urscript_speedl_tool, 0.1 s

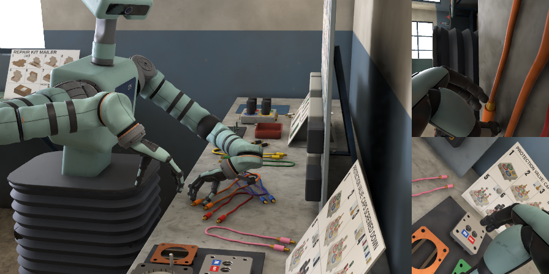R -114 455 1183, 0 100 0, 98 0 -19, 81, tips 13 -10 103, 18 89 104, 3 90 105. L -31 646 1552, -47 77 -43, 77 12 -62, 27, tips 12 -19 104, 18 -59 105, 3 -59 105. Base. Camera 659, 0 28 96, 100 2 0

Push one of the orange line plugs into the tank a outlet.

speedl(in_tool([0.000, 0.000, 0.000, 0.00, 0.00, 0.00]), a=5) # right
rq_move(0) # right
set_thumb([0.000, 0.000, 0.000]) # right
set_index([0.000, 0.000, 0.000]) # right
set_middle([0.000, 0.000, 0.000]) # right
speedl(in_tool([0.000, 0.000, 0.000, 0.00, 0.00, 0.00]), a=5) # left
rq_move(174) # left
set_thumb([-0.001, -0.021, 0.005]) # left
set_index([0.000, 0.025, 0.000]) # left
set_middle([0.000, 0.020, 0.005]) # left
set_base([0.000, 0.000, 0.00])
